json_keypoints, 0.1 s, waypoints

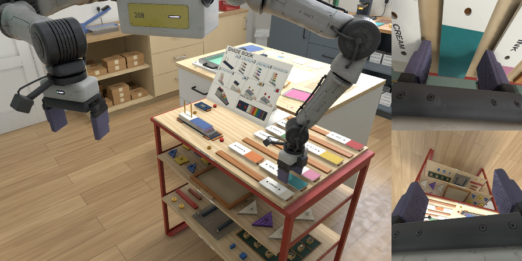R 594 57 438, 0 0 -100, 0 -100 0, 94. L 95 467 45, 0 0 -100, -85 53 0, 67. Base. Camera 1046 479 757, -81 -31 -51, -34 94 -3
{"right": {"points": [593.9, 56.6, 558.3, 593.9, 113.6, 438.3, 593.9, -0.4, 438.3]}, "left": {"points": [95.3, 467.5, 164.7, 58.0, 490.2, 44.8, 131.6, 444.4, 44.5]}, "base": [0.0, 0.0, 0.000]}

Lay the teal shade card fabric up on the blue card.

{"right": {"points": [593.9, 56.8, 558.3, 593.9, 113.8, 438.3, 593.9, -0.2, 438.3]}, "left": {"points": [92.4, 467.1, 152.7, 56.2, 489.8, 32.4, 129.6, 443.5, 32.9]}}
